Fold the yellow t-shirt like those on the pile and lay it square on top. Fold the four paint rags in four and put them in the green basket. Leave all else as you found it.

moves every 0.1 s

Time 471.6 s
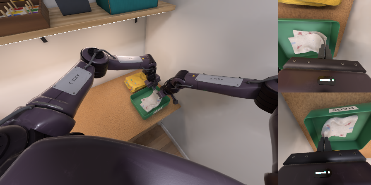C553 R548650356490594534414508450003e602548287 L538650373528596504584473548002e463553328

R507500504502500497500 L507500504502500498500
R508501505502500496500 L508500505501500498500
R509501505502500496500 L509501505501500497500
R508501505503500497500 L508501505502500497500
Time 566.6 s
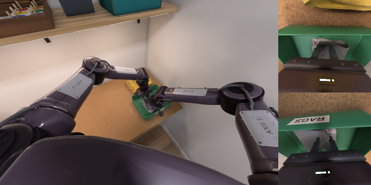C553 R531672345495595532413512451030e587562293 L522672362518598493587488548030e459562328

R499494499 L499495498
R499490498501500500503 L499491498500500500503
R500486498 L499486498
R499483498 L498482498
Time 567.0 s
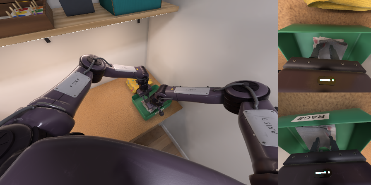C553 R531668345495594533413513452033e589560293 L521668362518598493587488548033e457560328

R498480498e503487501 L498479498501500500500
R498479496499500501500 L497479496501500500503
R497476492 L495476495
R497474487499500501504 L494474493500500499500
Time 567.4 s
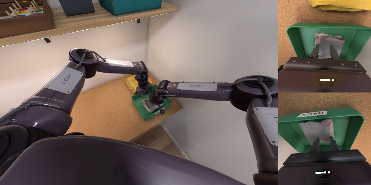C553 R529658343494594532413511451033e591555292 L520658361518598495587487548036e452554329

R497474484 L493473491500500498500e483483500
R498475483499500501500 L493475490
R498478485 L494478492501500499500
R498482488 L495482493501500499503
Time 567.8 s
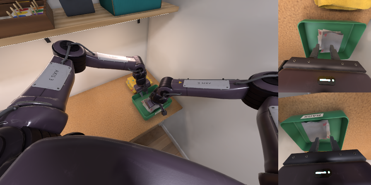C553 R528648337493595531413509451037e595549291 L517648358521598496586484548036e444547329

R498488491e502493500 L496488495
R499493494500500501500e502495500 L498492497
R500497497e500496501 L499497498
Re500500500 L499499498500500500503
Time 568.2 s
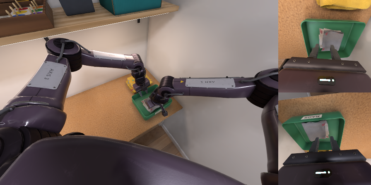C553 R528644335492595531413509451037e596546290 L516645357521598496586484548039e441545329

L500498499500500500500
hold
hold
L501499499
hold
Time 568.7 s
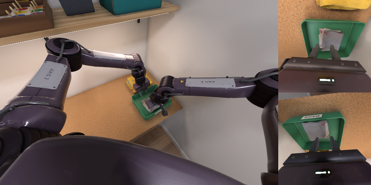C553 R528645335492595531413509451037e596546290 L516645357521598495586484548039e441545329

L500499499
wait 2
B495504503
B487512509
B477520516
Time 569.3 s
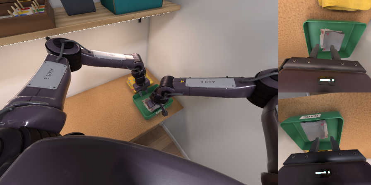C553 R527645334491595531413508451037e594546289 L515645356520598495586485548039e438544327

B469527522
B462533527
B456538530
B453540532
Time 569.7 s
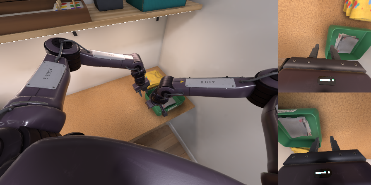C553 R527644334492595531413509451037e596546290 L515644356521598496586484548039e440544328

B453541533
B454540533
B457537531
B461533527
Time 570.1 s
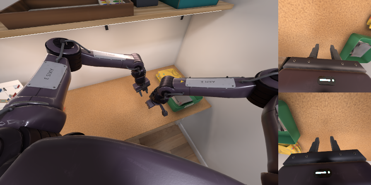C553 R528645335492595531413509451037e597546290 L516644357521598495586484548039e442545329

B468528522
B476522517
B485514512
B493506505
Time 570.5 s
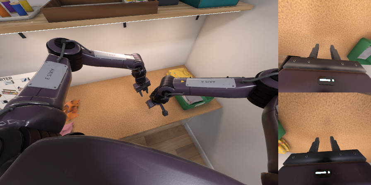C553 R529644335492595531413509452037e598546291 L517644357521598496586484548039e443545330

B498504502
B497510505
B494519509
B490528514
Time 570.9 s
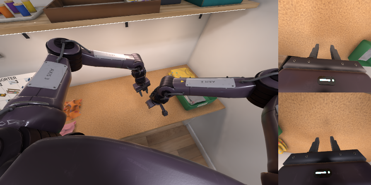C553 R527645335491595531413508452037e592546290 L515645356520598495586485548039e436545328

B487536518
B484542521
B482547523
B480552526
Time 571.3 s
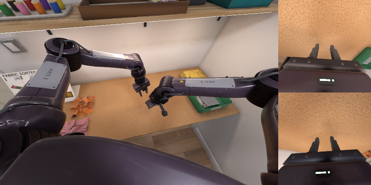C553 R528645335492595531413509451037e596546290 L516645356521598496586484548039e441544328

B479555528
B478558529
B478560530
B478560531
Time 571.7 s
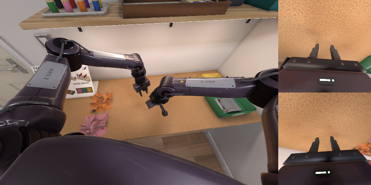C553 R528645335492595531413509451037e596546290 L516645356521598495586484548039e440544328

B477559531
B478558529
B479555527
B481551526
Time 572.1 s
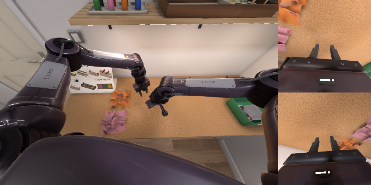C553 R528645335492595531413509451037e597546290 L516645356521598495586484548039e441544328

B483545523
B486539520
B488533517
B491526513
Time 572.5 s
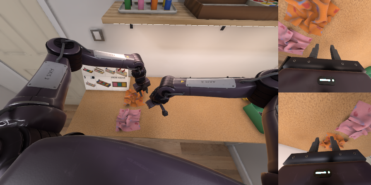C553 R529645335492595531413509452037e598546290 L516645357521598495586484548039e442545329

B493518509
B496510505
hold
hold
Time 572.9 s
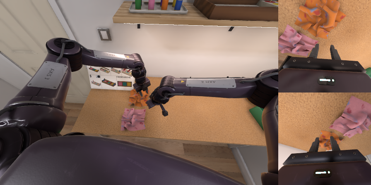C553 R529645335492595531413509452037e598546290 L517644357521598495586484548039e442545329

hold
hold
hold
R498499499500499500500 L496499497500499500500
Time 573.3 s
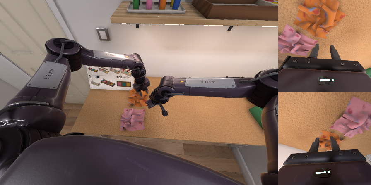C553 R528645335492595531413508451037e596546290 L515645357520598495586484548039e440544328

R499500499499498500500 L495500496500498501500
R500502499498495499500 L491501495500495502500
R499503499498493499500 L486502494499493502500
R497505499497491499500 L481504492499491503500
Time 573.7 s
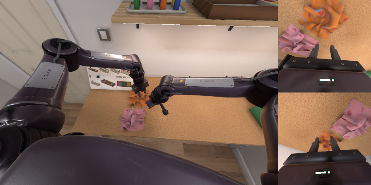C553 R527646335491595528417508445037e596546290 L511645355519598496583486554039e437545328

R496507499496488498500 L477505490499488504500
R495508499495486498500 L474507488498486504500
R495509500494485498503 L472508488498485505500
R494510500494485498500 L473510488498485506500
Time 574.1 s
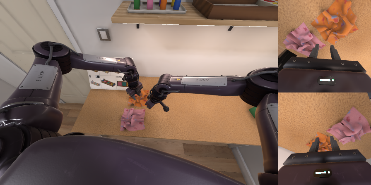C553 R525649335489598519430505429037e592547292 L500649351513599497571493570039e430547326

R494511500494484498500 L475511489498485505500
R495512500494484498500e480501508 L477511489498484505500
R494513501495484497500 L479512489499484505503
R493513501497484497500 L480513489499484504500
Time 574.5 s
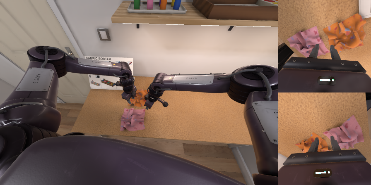C553 R523655336489599507450501414040e584548296 L490654347506600497552499586039e425549324

R493514500497484496500 L481515489499484503500e493507497
R494515501497484496500 L483516490500483503500e494507497
R493516501498485496500 L484517491500484503500e495510497
R494515501499486496500 L486517491500485502500e495509497
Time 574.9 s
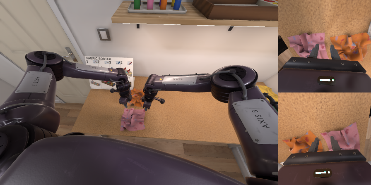C553 R520661337494600501470499405040e573551298 L483660343503600497531502595039e421553323

R494514501498487497500 L489516492500487502500
R495511501498489497500e480515500 L492513494500489502500
R497509500499492498500e485514500 L495510496500491501500
R499506499500495499500e491511500 L497507496500495501500
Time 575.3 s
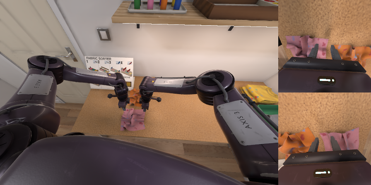C553 R517667338499600497488497401040e565555299 L478667340501600497512503599042e420556322

R499503499500497499500e492509500 L498503497500497501500
Re496506499 L500501498
hold
hold
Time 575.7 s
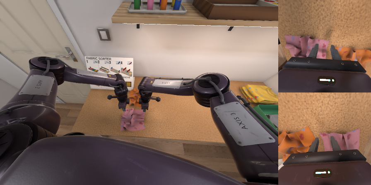C553 R517669338500600497492497400040e563558299 L477669340500600497508503600042e420557322

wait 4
R502499498 L501499499
hold
hold
hold
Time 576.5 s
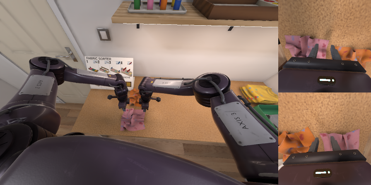C553 R517669338500600497491497400040e564558299 L477669340500600497508503600042e420557322

R500500499
R500502499 L500501499
R501504499 L500503499
R501505499 L501505499
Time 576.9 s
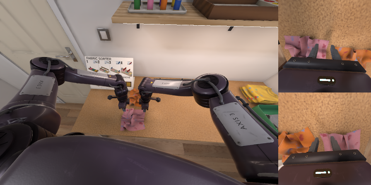C553 R517670338500600496491496400040e563558299 L477670340500600497508503600042e420557322

R500506499 L501507500
R500508499 L500508500
R500510499e495514498 L500510500
R500511500e496516496 L500511500500500500497
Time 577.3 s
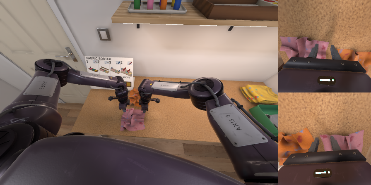C553 R517674338500600496492496400040e562562298 L477675340500600497508503600042e422559322

R500511500 L500510500
R500509499 L500509499
R500507499 L500508499
R501505499 L500505499
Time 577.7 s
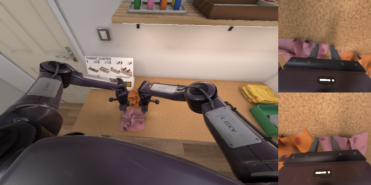C553 R516678339500600496491496400040e560566297 L477679341500600497508503600039e423562322

R501504499e496509498 L500503499
R501502499500500500497e498509497 L501502499
R501502498
hold
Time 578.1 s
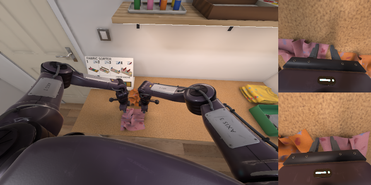C553 R516679339500600497491497400037e560568297 L477679341500600497508503600038e424563323

hold
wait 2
R501502498500499500497 L500501499500500500495
hold
hold
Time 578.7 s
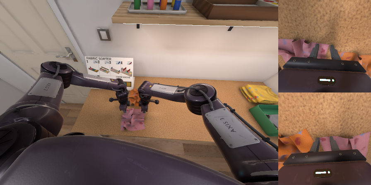C553 R516679339500600498492498400034e560568297 L477679341500600497508503600038e423563323

hold
hold
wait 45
R500502497499500500495 L500501499500500500495
hold
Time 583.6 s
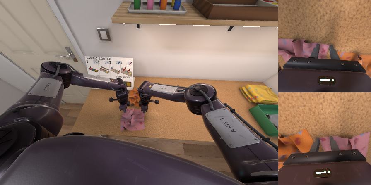C553 R516679339500600497492497400034e560568297 L477679341500600496508503600034e423563323

hold
hold
hold
R501502496
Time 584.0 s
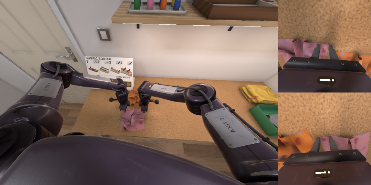C553 R516679339500600497492497400030e560568297 L477679341500600496508504600029e423563323

hold
R501502496499500500497
R501502496499500500496
hold
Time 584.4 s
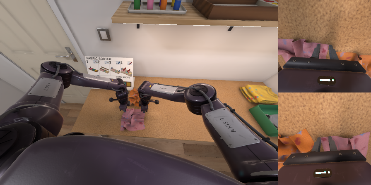C553 R516679339500600497492497400026e560568297 L477679341500600496508504600029e423563322

R501502496499500500497 L500501499501500500495
L500501498
hold
hold
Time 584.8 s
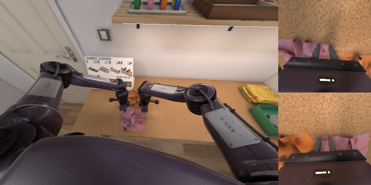C553 R516679339500600497492497400023e560568297 L477679341500600497508503600025e423563322

hold
hold
R501502496499500500496 L500502499500500500495
hold
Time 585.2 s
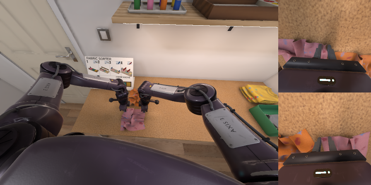C553 R516679339500600497492497400023e560568297 L477679340500600496509504600019e423563322

hold
hold
R500502496
hold
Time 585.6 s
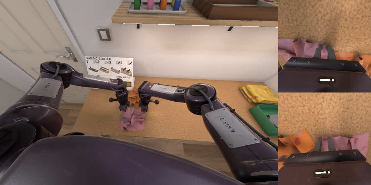C553 R516679339500600497492497400020e560568297 L477679341500600496509504600019e423563323

R501502496499500501495 L500501499501500500495
hold
R501501496500500500497
hold
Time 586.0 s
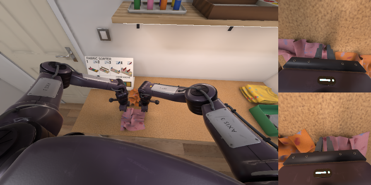C553 R516679339500600497492497400012e561568297 L477679340500600496509503600015e423563322

hold
hold
R500501497499500500497 L500501499500499500495
hold
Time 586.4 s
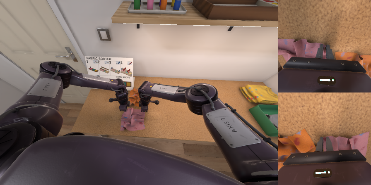C553 R516679339500600497491497400009e561568297 L477679340500600496508504600010e423563322

hold
hold
R501501496500500500497 L500501499501500501497
hold
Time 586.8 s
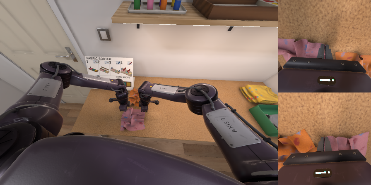C553 R516679338500600497491497400003e561568297 L477679340500600497508503600004e423563322

R500500497499500500505 L500501499
L500501499500500500500
R500500497500500500495 L500501499500500500495
hold
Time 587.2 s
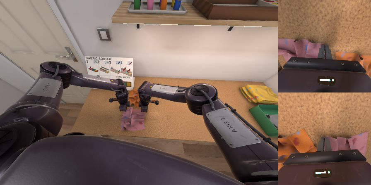C553 R516679338500600497491497400005e561568297 L477679340500600496508504600002e423563322

L500500498
R501500498
hold
hold
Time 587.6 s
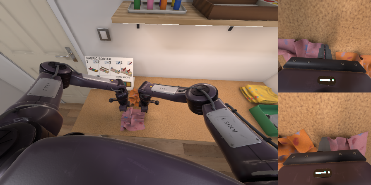C553 R516679337500600497491497400000e561568297 L477679340500600497508503600002e423563322

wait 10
R501499498
R501498498
R501496500
R500494500500500500510
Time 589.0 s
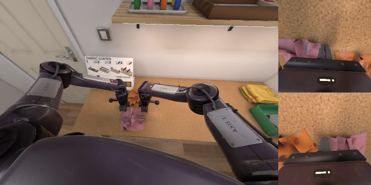C553 R516678338500600497491497400000e562568297 L477679340500600497508503600002e423563322

R500493500
R501492500501499500525
R502490500
R501490499501500500526
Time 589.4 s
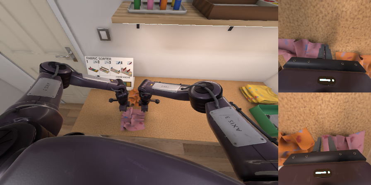C553 R516675338500600498492498400030e563566297 L477679340500600497508503600002e423562322

R501493499
R501494499501500500503
R500495499
R500497499501500500500
